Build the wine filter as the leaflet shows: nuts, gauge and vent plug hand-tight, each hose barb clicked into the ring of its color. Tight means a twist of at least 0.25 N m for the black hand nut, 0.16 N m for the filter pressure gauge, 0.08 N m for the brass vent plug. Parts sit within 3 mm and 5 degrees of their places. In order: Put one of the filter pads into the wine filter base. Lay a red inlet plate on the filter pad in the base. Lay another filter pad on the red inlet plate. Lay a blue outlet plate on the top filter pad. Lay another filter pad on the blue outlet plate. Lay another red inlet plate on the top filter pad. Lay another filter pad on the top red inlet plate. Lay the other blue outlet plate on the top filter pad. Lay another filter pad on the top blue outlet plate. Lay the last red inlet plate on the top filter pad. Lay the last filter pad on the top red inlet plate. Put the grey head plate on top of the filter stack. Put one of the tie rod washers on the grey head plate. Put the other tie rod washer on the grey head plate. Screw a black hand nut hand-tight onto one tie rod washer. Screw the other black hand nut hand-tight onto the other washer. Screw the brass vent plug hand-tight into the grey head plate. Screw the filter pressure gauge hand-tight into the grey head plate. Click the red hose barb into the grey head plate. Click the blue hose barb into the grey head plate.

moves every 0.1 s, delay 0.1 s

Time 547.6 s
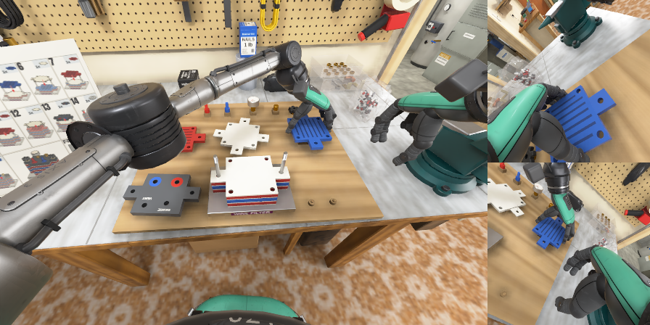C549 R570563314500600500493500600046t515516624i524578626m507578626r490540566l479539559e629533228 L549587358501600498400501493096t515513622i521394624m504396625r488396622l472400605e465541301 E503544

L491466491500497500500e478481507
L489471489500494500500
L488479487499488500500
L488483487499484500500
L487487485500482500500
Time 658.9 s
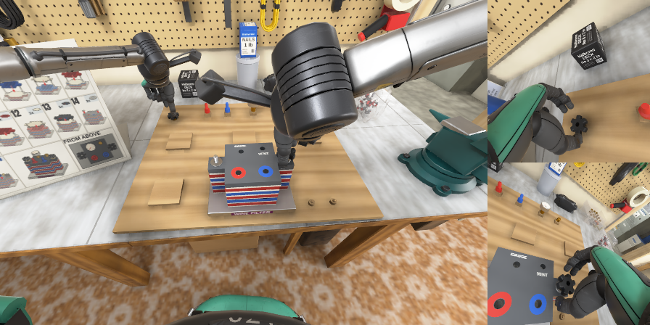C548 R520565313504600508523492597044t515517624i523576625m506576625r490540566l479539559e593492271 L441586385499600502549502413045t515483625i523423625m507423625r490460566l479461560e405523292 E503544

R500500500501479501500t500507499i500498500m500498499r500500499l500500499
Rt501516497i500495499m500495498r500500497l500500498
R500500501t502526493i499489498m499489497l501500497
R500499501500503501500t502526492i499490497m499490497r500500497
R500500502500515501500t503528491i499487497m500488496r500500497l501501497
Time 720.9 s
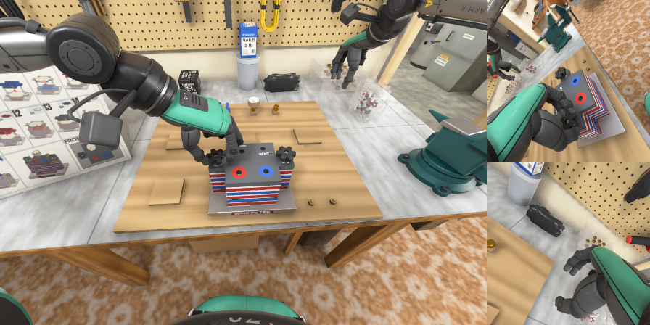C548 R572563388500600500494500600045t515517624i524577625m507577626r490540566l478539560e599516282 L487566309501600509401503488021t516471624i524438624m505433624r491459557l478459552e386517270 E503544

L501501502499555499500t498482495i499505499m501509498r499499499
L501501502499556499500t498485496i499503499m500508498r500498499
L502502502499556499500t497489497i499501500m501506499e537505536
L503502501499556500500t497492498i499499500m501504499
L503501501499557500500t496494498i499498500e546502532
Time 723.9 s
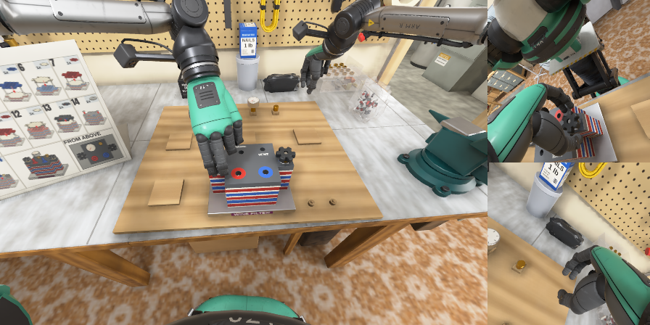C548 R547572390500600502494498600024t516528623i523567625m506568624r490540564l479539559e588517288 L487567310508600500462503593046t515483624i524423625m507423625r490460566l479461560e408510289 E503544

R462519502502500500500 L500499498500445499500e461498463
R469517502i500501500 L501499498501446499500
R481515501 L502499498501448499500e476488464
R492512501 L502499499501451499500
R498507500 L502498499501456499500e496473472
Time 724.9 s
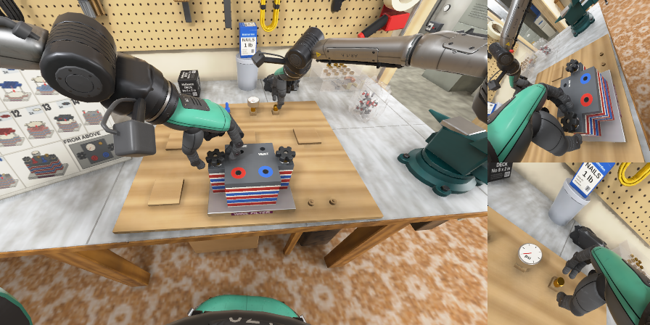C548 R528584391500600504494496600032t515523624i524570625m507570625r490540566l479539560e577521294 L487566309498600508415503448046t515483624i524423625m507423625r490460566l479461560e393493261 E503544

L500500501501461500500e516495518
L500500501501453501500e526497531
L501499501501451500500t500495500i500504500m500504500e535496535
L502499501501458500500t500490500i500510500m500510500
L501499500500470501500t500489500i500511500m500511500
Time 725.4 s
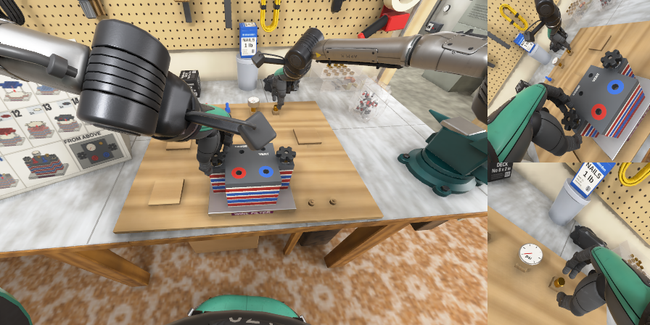C548 R528584391500600504494496600032t515523624i524570625m507570625r490540566l479539560e577521294 L487566310493600505475503403044t515482624i524424625m507424625r490460566l479461560e404490272 E503544

L500500499500485501500t500493500
Lt502492498i499501499m499502498r500500499l500500499
Lt504482495i498505498m499507496r500500497l500500497
L500500499499509500500t505478493i498509497m500509496
L500500500499527500500t504477493i498513497r500500497l501500497
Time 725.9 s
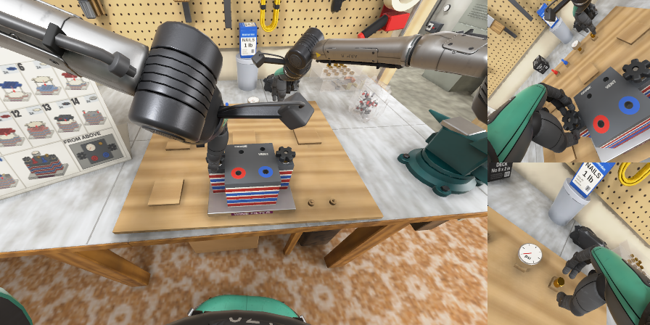C548 R528584391500600504494496600032t515523624i524570625m507570625r490540566l479539560e577521294 L488566310491600503502504400031t514475624i525429625m506431624r490460565l479461558e413487276 E503544

L500500500500532500500t503477492m500508497r500500497l501499498e464520488
L500499500501520499500t502474492i498513497m500511497l501499498
Lr500500497l500500498
Ll500500498
Lr500500497l500500498
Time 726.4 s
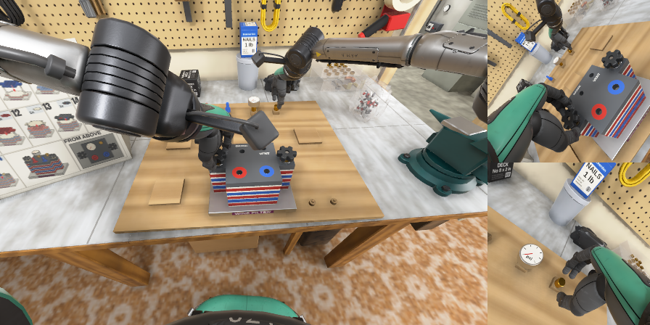C548 R528583391500600504494496600032t515523624i524570625m507570625r490540566l479539560e577521294 L488566309493600506468504405026t516473624i524432625m505433624r491460560l479460554e401493272 E503544

hold
L501500501500501500500t501474491r499499498l500499498
L502500501500509500500
L501500500500519500500
L501500500500529500500r500498499l500499499e475520489
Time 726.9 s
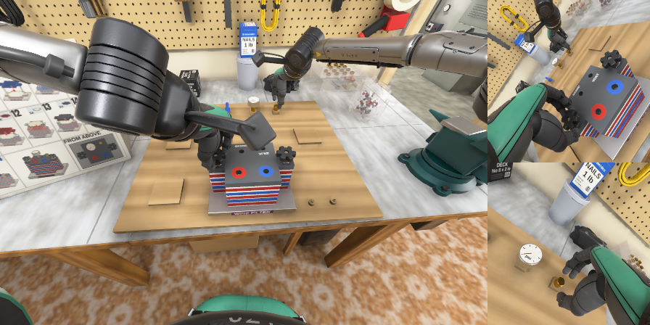C548 R528583391500600504494496600032t515523624i524570625m507570625r490540566l479539560e577521294 L487566309493600506464503407026t515474624i524433625m505434624r490459557l479459552e400494272 E503544

L501500500499535500500
L501500500499539500500
L502501499500540499500
L502501499500540499500
L502500499500540499500
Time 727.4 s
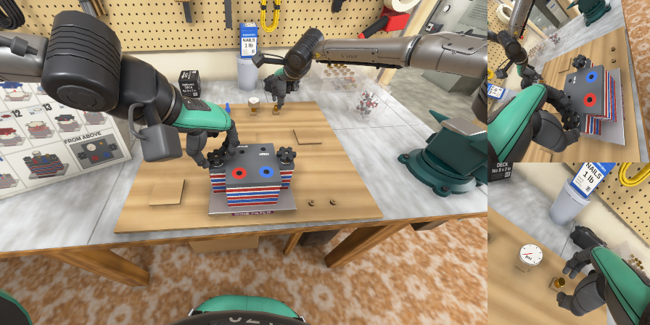C548 R528584391500600504494496600032t515523624i524570625m507570625r490540566l479539560e577521294 L487566310497600509416503445026t515474624i524433625m505434624r490458556l478458551e388507267 E503544

L502501499500540500500
L502501499499540500500e505511515
L502501498499540500500t500473491m501508497
L503501498499540500500
L502501497499540500500e518506525
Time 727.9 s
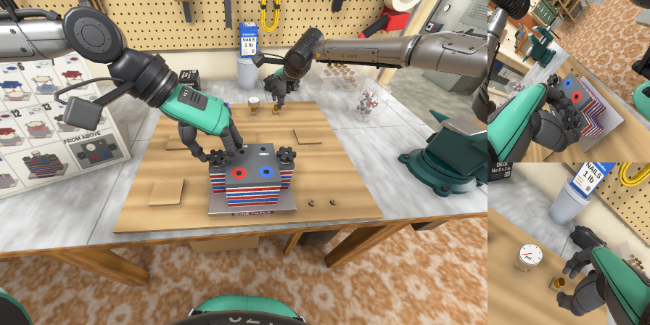C549 R528584391500600504494496600032t515523624i524570625m507570625r490540566l479539560e577521294 L487566310504600509401503514026t516474624i524433625m505434624r490458556l478458551e388515272 E503544

Re499498500 L502501497499540500500
R501499499 L502501497499541500500t498473490
L502501496499541500500
L501501496499541500500e530501525
L501500496499540500500t496473491e531500523
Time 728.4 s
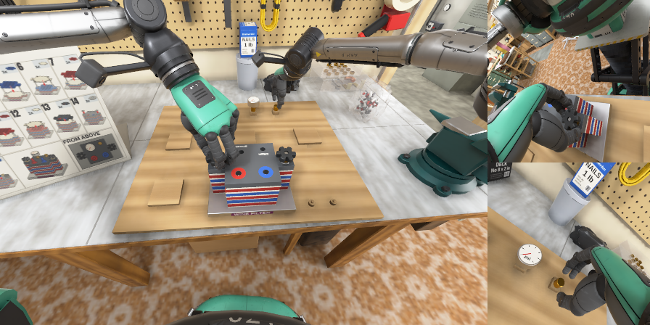C549 R528584391500600504494496600032t515523624i524570625m507570625r490540566l479539560e576520294 L487566310509600504434503575026t517474624i524433625m505435624r490458556l478458551e399517285 E503544

L501500496499535501500e528501519
L501500496499528501500e523500514
L500500495499518500500t494473490
L499500495t493473490m502506498
hold
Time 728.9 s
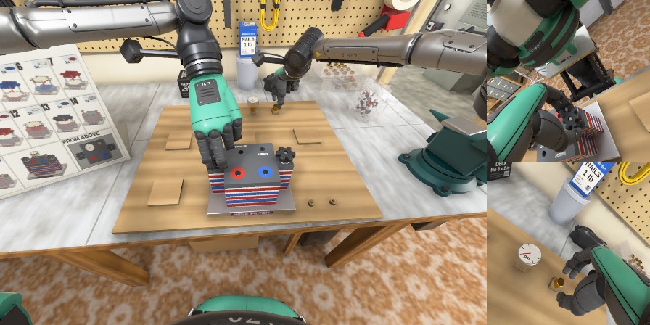C549 R528584391500600504494496600032t515523624i524570625m507570625r490540566l479539560e576520294 L487566310509600498481503598026t519475624i524432625m505436624r490458556l478458551e411517293 E503544

Lt491473490m502505498
Lt495478493i499510497m501504498
R499502501 Lt497491498i499504499m501502499
R499506504 Lt500501500i500499500m500499500
R498509503
R498509502 Lt499501500i500498500m500497500
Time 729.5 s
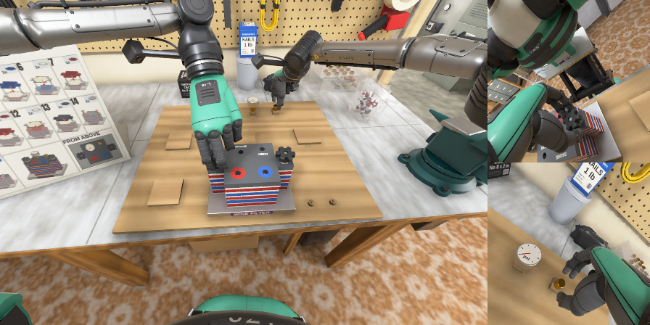C549 R528586392500600504494496600032t515523624i524570625m507570625r490540566l479539560e575522295 L488566310509600498482503598029t520478624i524432625m504437624r490458556l478458551e411517294 E503544

R499509500 Lt499501499i500497500m500496500
R500509499 L498499497500501501500t499503500i500494500m501491501r500500501l500500501
R500505499 L498498497500497501500t497506500i500490500m501485502r500500503l500502504
L497496497500490500500t496505500i500494500m502484502r500501503l500501503
R499499499 L498494498500481499500t497502500i500498500m502492501r500502507l500501504
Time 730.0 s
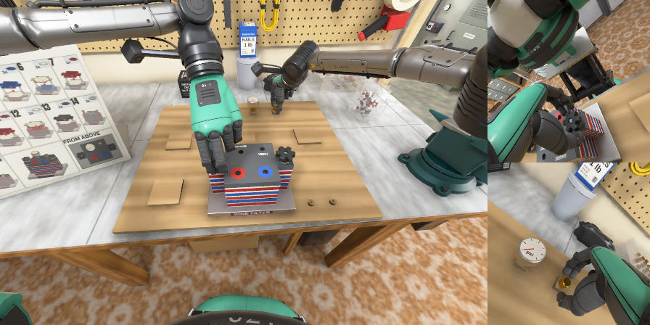C548 R528590393500600504494496600032t515523624i524570625m507570625r490540566l479539560e574524295 L487566310509600499479503598044t518483624i524423625m505425625r490458558l478459553e411517294 E503544

L500492499500474500500t498500500i500501500m501500500l500500503e478496485
L500491499500465500500t499499500r500500504l500500503e475493480
L501491499500457500500r500500502e468494473
L500495499500452500500r500500502l500500502e465497468
L500496499501449499500l501502502e469495466
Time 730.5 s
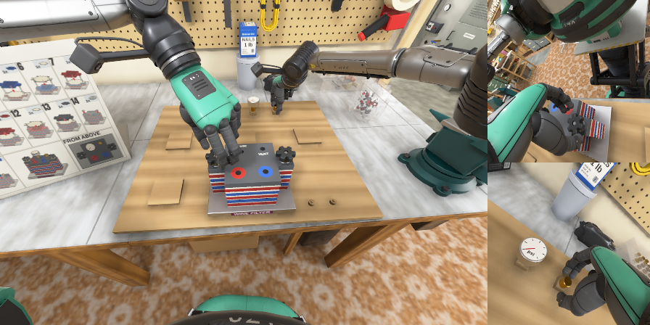C548 R528590393500600504494496600032t515523624i524570625m507570625r490540566l479539560e574525295 L487562310507600504426503567046t515483624i524423625m506423625r490459565l478459557e399515285 E503544

L500499498501449499500e473495466
L501499499500452499500l501501501
L501499499500459499500
L501499499501467499500e493489482
L501500500501476500500
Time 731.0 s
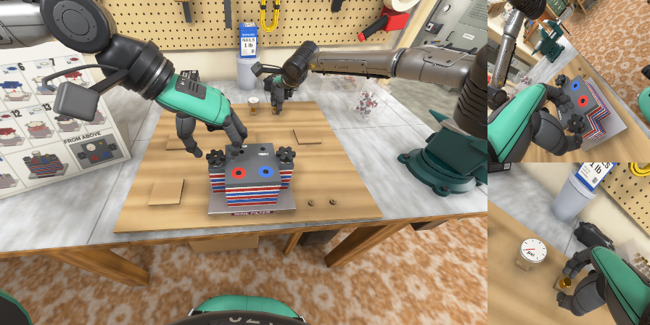C548 R528590393500600504494496600032t515523624i524570625m507570625r490540566l479539560e574525296 L487562309502600508401503489046t515483624i524423625m506423625r490460566l479461559e387512269 E503544

L500499500500484500500
L499493501500491500500
L498486503500496500500
L490488515500492500500
L481495529499484500500e498498495
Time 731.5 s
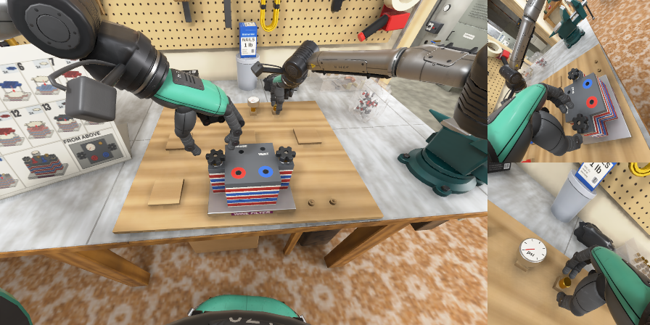C548 R528590393500600504494496600032t515523624i524570625m507570625r490540566l479539560e574524296 L487558311501600509406504466046t515483624i524423625m506423625r490460566l479461559e386508266 E503544

L474501540498478500500
L472503545498476500500
L470504547499475500500
L470504547499475500500
L470505546499475500500
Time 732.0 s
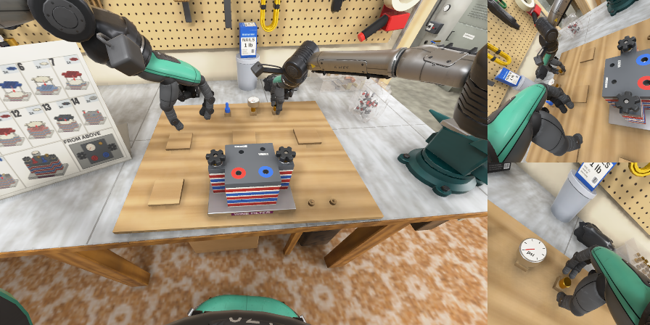C548 R528590393500600504494496600032t515523624i524570625m507570625r490540566l479539560e574524295 L472559333498600505428502431046t515483624i524423625m506423625r490460566l479461559e386509265 E503544

L470504546499475500500
L469504547499475500500
L469505547500475500500e509504516
L470504547500474499500e510505517
L470504546500475499500
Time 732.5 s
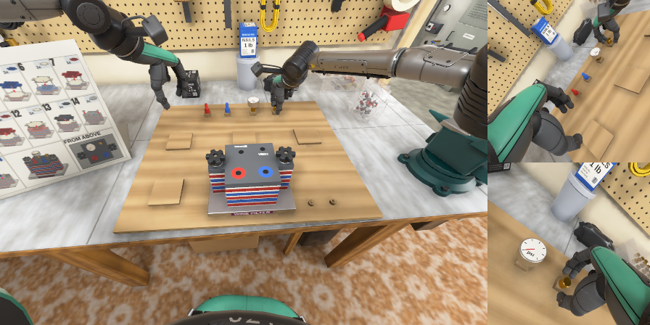C548 R528590393500600504494496600032t515523624i524570625m507570625r490540566l479539560e574524296 L456561358498600501466501406046t515483624i524423625m506423625r490460566l479461559e389509271 E503544

L472504544500477499500
L475504539500479500500
L481503530500483500500
L487501520500488500500
L493501510
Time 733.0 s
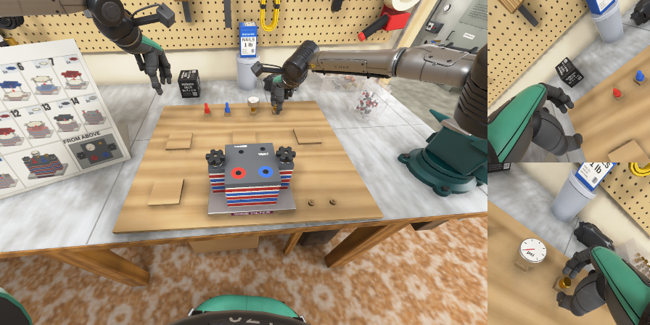C549 R528590393500600504494496600032t515523624i524570625m507570625r490540566l479539560e574524295 L443563378500600499503499400046t515483624i524423625m506423625r490460566l479461559e397509280 E503544

L497500503
hold
hold
Rt500501500i500498500m500498500 L501500500
Rt500507500i500493500m500493500
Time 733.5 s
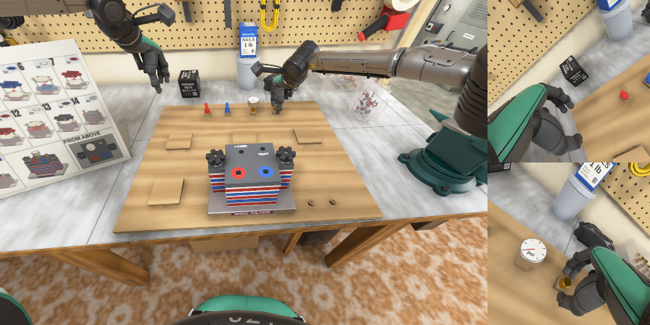C548 R528590393500600504494496600032t515523624i524570625m507570625r490540566l479539560e574524296 L442563380500600500506500400046t515483624i524423625m506423625r490460566l479461559e399509282 E503544

Rt500511500i500489500m500490500
Rt500502500i500499500m500499500
Rt501510497i499495498m499495498r500500498l500500498
Rt500501500i500497500m500497500r499500500l500499500
Ri500497501r500500501l500500501
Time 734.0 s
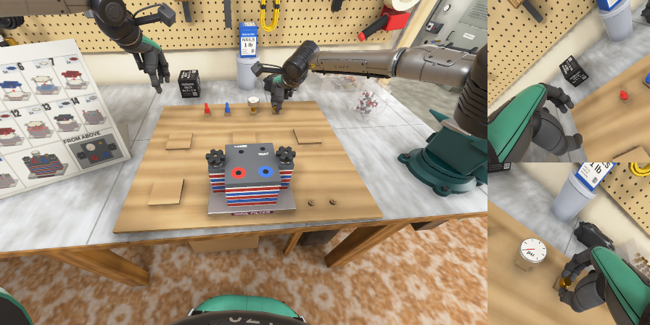C548 R528590393500600504494496600014t516533623i523562625m506562624r490540565l479539559e574524296 L442563380500600500506500400046t515483624i524423625m506423625r490460566l479461559e399509282 E503544

Rt500501500i500501500m500499500r500500501l500500501
Rt501514496i499496498m499495497r500501498l501501498
Rt502521492i498492496m499492495r500500497
Ri499491496m500491495r500500497l501500497
Rt503520492i499489496m500487494r500500497l501500497
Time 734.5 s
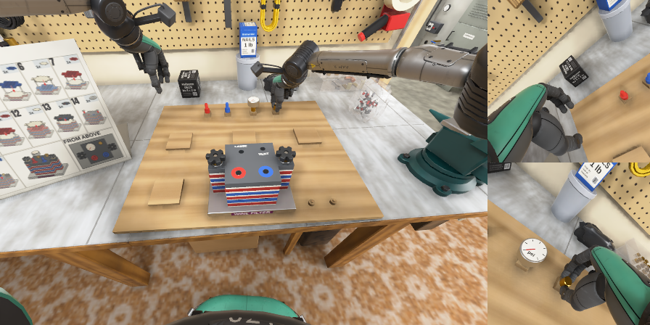C548 R528590393500600504494496600011t514535623i523561625m506562625r490540564l479540558e574524296 L442563380500600500506500400046t515483624i524423625m506423625r490460566l479461559e399509282 E503544

Rr500500497
Rt504520492i498488496m499486494r500500497l500500498
Rr500500497l500500498
Rt505521491m499486493l500500498
Rt506522491r500501497l500501498
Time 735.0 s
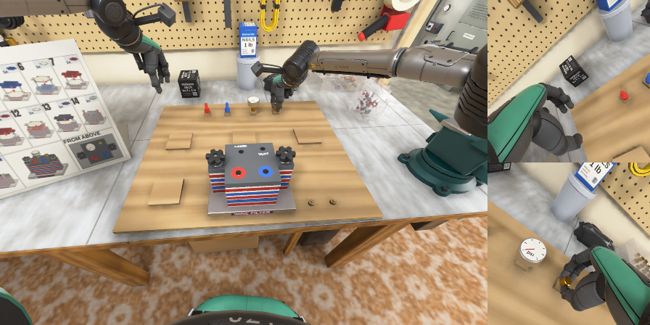C548 R528590393500600504494496600010t514536623i524560624m507561625r490540559l479540554e574524296 L442563380500600500506500400046t515483624i524423625m506423625r490460566l479461559e399509282 E503544

Ri497488496m499485493l500501498
hold
hold
Rr500501499l500501499
R500498500
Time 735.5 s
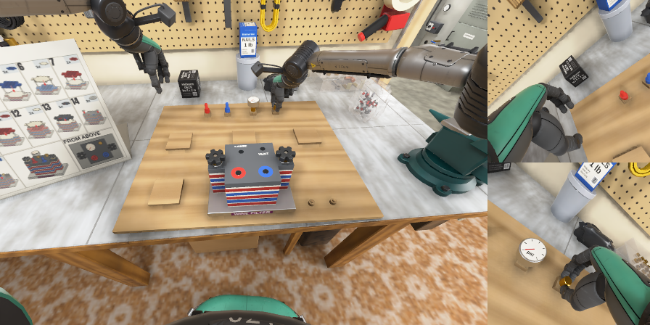C548 R528590393500600504494496600010t514536623i523561625m507561625r490541557l478541552e574524296 L442563380500600500506500400046t515483624i524423625m506423625r490460566l479461559e399509282 E503544

R500494500
R500489500t506522491r499502499
R500486500i498487495m499490495
R500484500
R500479500
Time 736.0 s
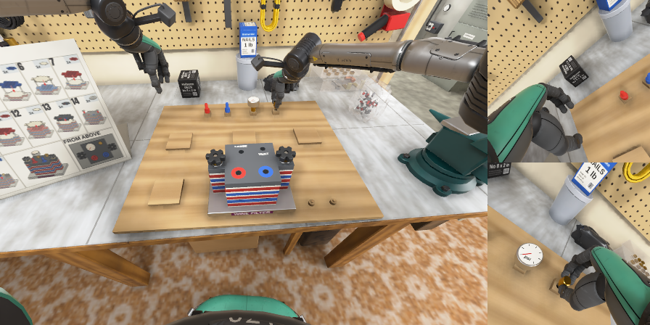C548 R528586393500600504494496600008t518535623i524561625m506556623r490543556l478542551e575523295 L442563380500600500506500400046t515483624i524423625m506423625r490460566l479461559e399509282 E503544

R500475500
R500477499t501522491i497485494m499494497
R500483499
R500491500
hold
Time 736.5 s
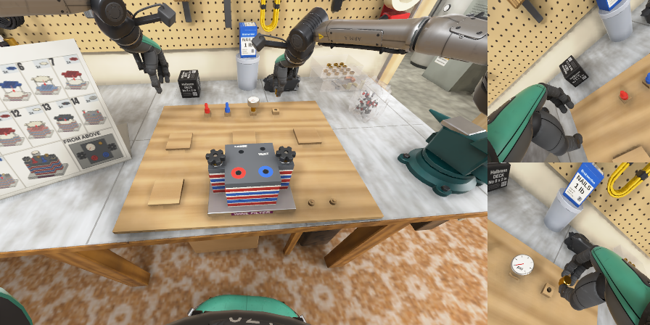C548 R528575393500600504494496600007t517536623i523562625m505555623r490543556l478542551e575519294 L442563380500600500506500400046t515483624i524423625m506423625r490460566l479461559e399509282 E503544

R500500500
Ri498484494m501495498
R500496499
R499490497
R497485489500503500500t500521491
